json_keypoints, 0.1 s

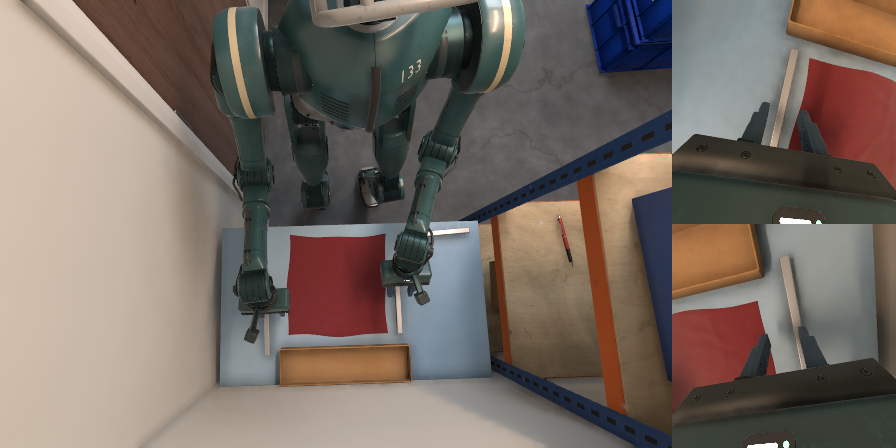R 498 -267 47, 31 -1 -95, -7 -100 -1, 40. L 487 58 54, 46 -4 -89, -8 -100 0, 40. Base. Camera 452 -107 1032, -16 3 -99, 12 99 1
{"right": {"points": [461.6, -265.7, 161.4, 500.4, -237.3, 47.5, 496.5, -297.0, 46.9]}, "left": {"points": [432.0, 62.8, 160.6, 484.2, 28.3, 53.9, 488.9, 88.4, 53.7]}, "base": [0.0, 0.0, 0.000]}

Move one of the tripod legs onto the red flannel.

{"right": {"points": [476.6, -288.3, 152.3, 509.6, -260.5, 36.4, 505.1, -320.0, 36.3]}, "left": {"points": [445.1, 54.2, 152.1, 493.9, 18.4, 44.2, 499.5, 78.0, 43.6]}, "base": [-0.1, 0.1, 0.000]}
